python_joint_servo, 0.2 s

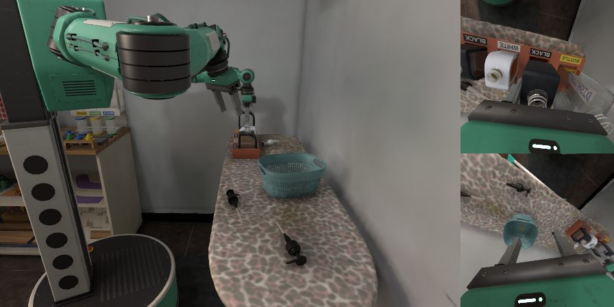R joints 65 73 -64 136 72 -83 47, 461 -298 1004, 33 8 -94, -25 97 0, 71. L joints 69 18 -70 53 67 -89 7, 761 175 852, -1 -1 -100, 42 91 -1, 56. Torso joints 650. Base. Camera 129 -1063 1170, 37 86 -35, 92 -40 -1
right.servo_j([1.135, 1.279, -1.116, 2.378, 1.257, -1.444, 0.819])
right.gripper.move(0.071)
left.servo_j([1.210, 0.313, -1.214, 0.920, 1.167, -1.547, 0.115])
left.gripper.move(0.056)
torso.move(0.650)
base.move(0.000, 0.000, 0.000)

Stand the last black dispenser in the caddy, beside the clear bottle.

left.servo_j([1.193, 0.307, -1.220, 0.907, 1.152, -1.519, 0.088])
left.gripper.move(0.051)
